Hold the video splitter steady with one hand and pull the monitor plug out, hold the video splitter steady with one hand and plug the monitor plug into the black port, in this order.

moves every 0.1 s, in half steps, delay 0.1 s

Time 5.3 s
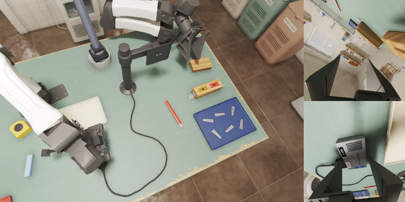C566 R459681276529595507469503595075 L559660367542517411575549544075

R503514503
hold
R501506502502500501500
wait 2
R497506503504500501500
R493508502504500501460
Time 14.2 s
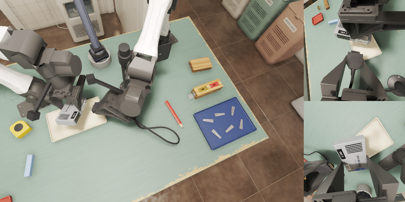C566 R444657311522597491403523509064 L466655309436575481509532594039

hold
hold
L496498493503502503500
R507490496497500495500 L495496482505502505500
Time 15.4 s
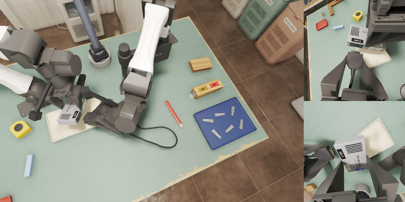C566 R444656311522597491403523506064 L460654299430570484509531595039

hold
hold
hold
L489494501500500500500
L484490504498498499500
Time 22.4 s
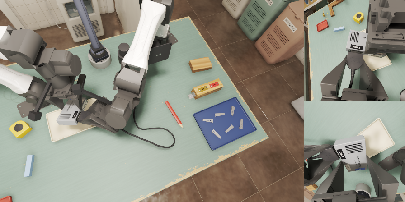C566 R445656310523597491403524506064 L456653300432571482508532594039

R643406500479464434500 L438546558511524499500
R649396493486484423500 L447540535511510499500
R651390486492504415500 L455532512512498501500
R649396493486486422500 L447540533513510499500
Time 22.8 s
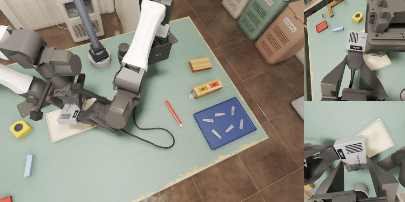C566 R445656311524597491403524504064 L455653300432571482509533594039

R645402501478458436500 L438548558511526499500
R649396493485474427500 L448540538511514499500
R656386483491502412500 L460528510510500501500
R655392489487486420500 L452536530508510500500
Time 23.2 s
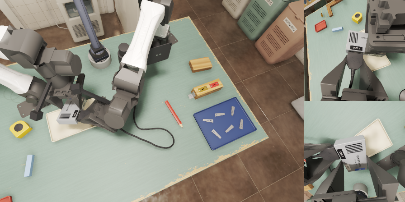C566 R445656311523597491403524506064 L455654300432571482508532595039

R649400500477458432500 L442546559509526498500
R652394492481476424500 L452540539508514500500
R658386483491502412500 L461530512508502500500
R654392491487486420500 L454540533511512499500
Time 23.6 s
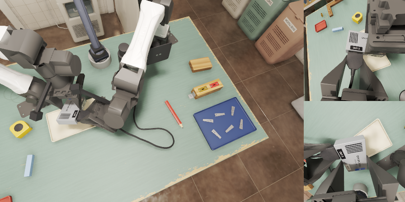C566 R445656311522597491403523503064 L454654301432571482509532594039

R649400500477460432500 L444548559511524499500
R651396494481474424500 L453542541511514499500
R658388485491500412500 L460534518511502499500
R657392489487486420500 L451540534511512499500
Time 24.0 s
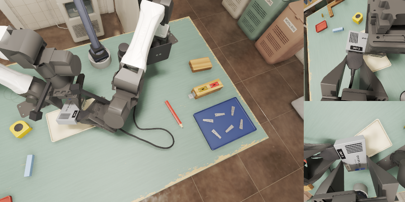C566 R444656311522597491403522503064 L454654301432571482508532594039

R652400496480462430500 L443548555509524496500
R654394491481476424500 L454540537509514498500
R658386483489500414500 L465532513509504498500
R657392489485488419500 L457538530509512498500
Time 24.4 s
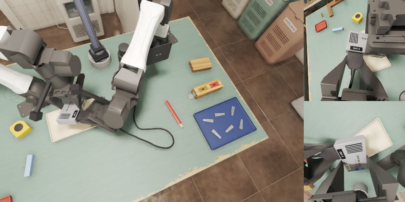C566 R445656311522597492403523503064 L454654301432571482508532594039

R650398498480466430500 L449546550509522498500
R651394494483476425500 L456542538509514498500
R653390486490496416500 L466536520509504498500
R652392490486486422500 L460540532509510498500
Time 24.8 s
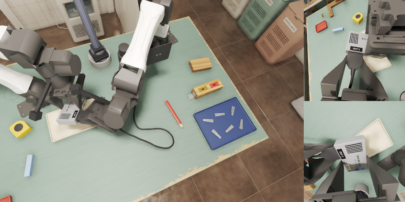C566 R445656311524597491403524505064 L454654300431571482508532594039

R651396496480470428500 L451546549509520496500
R652394492484480423500 L457540536509514496500
R653392486487494418500 L463534521509506498500
R650394490486486422500 L459538530509510498500
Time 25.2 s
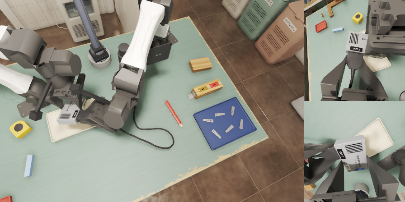C566 R445656311524597491403524505064 L454654300432571482508532594039

R649398495482474429500 L453544543509518498500
R641404493484478431500 L459540536509514498500
R627414490487486436500 L468532524507508498500
R589444492492494454500 L482522514505504497500
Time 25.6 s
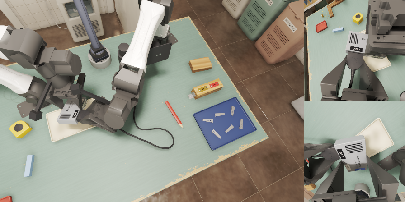C566 R445656311523597491403523505064 L455654300431571482508532594039

R547472494494498476500 L497510503502500499500
R510492494498502493500 L512502495501498498500
R481506493498506506500 L522494487499494498500
R475508493497506510500 L520492487
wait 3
R482504491498504508500 L515490492
R486502492496504505500 L512490493498496499518
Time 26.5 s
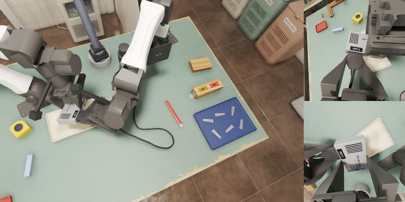C566 R444656311522597492403523506064 L455654300432571482508532594039

R486502492
hold
hold
L512486495
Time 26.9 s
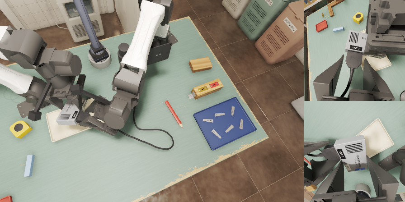C566 R444656311522597491403522507064 L456654299432571481507532595057

L524466503
L540442513
L556416530
R491500493497504503500 L566402547
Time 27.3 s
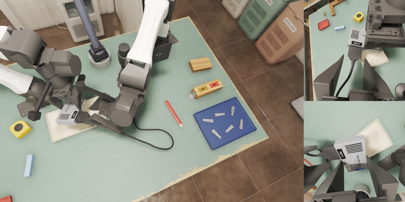C566 R444656311521597491403522507064 L462647301433571480506532595057

R498500483498514501500 L565404557
R510500470500526500500 L555420557
R525502453503542497500 L541440549
R541504443506554493500 L529456539
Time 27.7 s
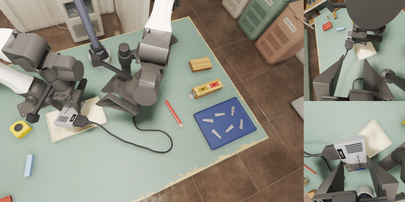C566 R443658308517598491404518519064 L474631311432571480506532594057

R546512438511560491500 L514472523
R546520438517560490500
R542526437522558489500
R543528435526558489500
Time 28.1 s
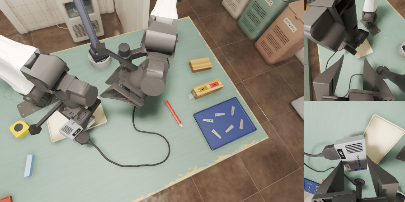C566 R452664295517598497422516561064 L476628314433571480506532594057

R538532432527556487500
R535536427524556488500
R528540427520554489500
R522540434515546492500
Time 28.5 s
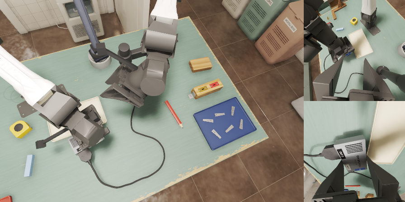C566 R457671284523597507447507585064 L476628314433571480506532594057

R512538447510534494500
R508538463505522495500
R504530478501514496500
R503522488
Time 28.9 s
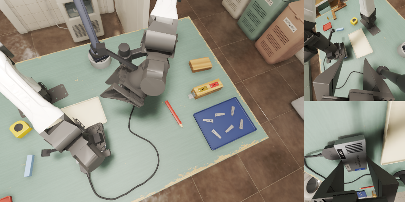C566 R459680276528596509466501594064 L476628314433571480506532594057

R502510494
hold
hold
R501500496500502500510
R501502498500500500500
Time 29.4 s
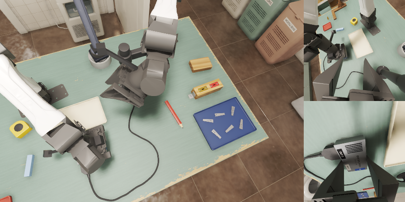C566 R459682276528596508467501594064 L476628314433571480506532594057

hold
R499498498
R498486499
R498468499
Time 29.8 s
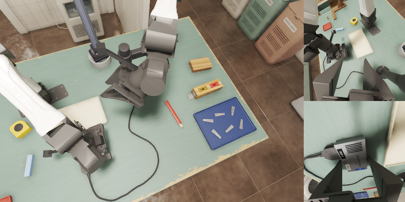C566 R459682276528596509467501594074 L476628314433571480506532594057

R497444503
R493428504
R487424511
R481428517
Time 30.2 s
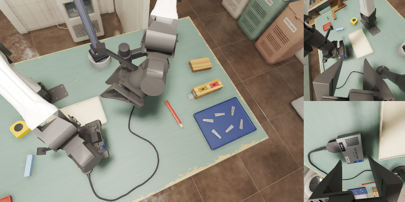C566 R458670278528596508467501594074 L476628314433571480506532594057

R473438522
R475446524
R478458519
R486470515
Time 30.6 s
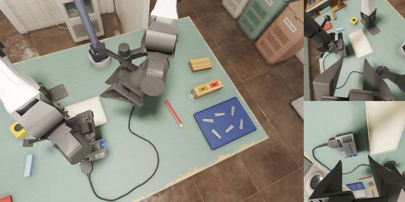C566 R453660282528596509467501594074 L476628314433571480506532594057

R492482508
hold
hold
hold
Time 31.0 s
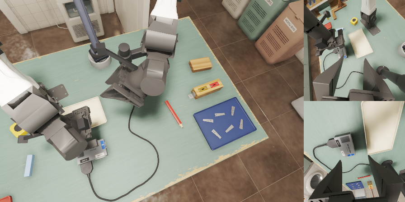C566 R452658283528596509467501594074 L476628314433571480506532594057

hold
hold
hold
hold
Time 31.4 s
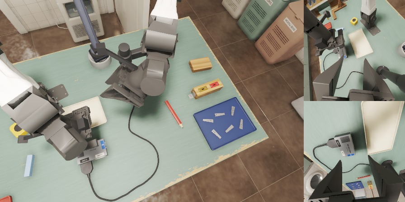C566 R452658283528596509467501594074 L476628314433571480506532594057

hold
hold
hold
hold
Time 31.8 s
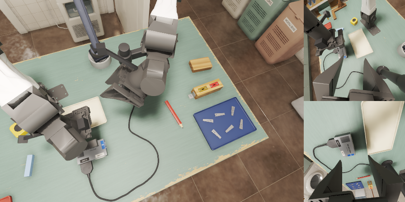C566 R452658283528596509467501594074 L476628314433571480506532594057

done
